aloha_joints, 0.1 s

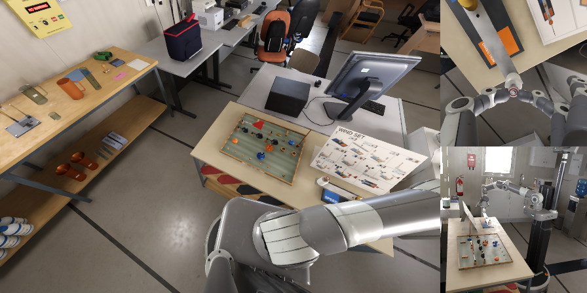R joints 63 74 -21 40 -1 82 -55, 328 -711 145, 2 0 -100, 70 -72 1, 13, tips 0 -19 158, 30 110 168, 0 17 160, -30 110 168. Torso joints 869. Base. Camera 7 174 924, 52 14 -85, 25 -97 0
[1.092, 1.284, -0.368, 0.699, -0.010, 1.424, -0.960, 0.08, 0.000, -0.019, 0.158, 0.030, 0.110, 0.168, 0.000, 0.017, 0.160, -0.030, 0.110, 0.168, 0.869, 0.000, 0.000, 0.000]

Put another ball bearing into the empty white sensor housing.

[1.093, 1.292, -0.365, 0.697, -0.007, 1.415, -0.956, 0.00, 0.000, -0.017, 0.157, 0.030, 0.110, 0.168, 0.000, 0.014, 0.159, -0.030, 0.110, 0.168, 0.869, 0.000, 0.000, 0.000]
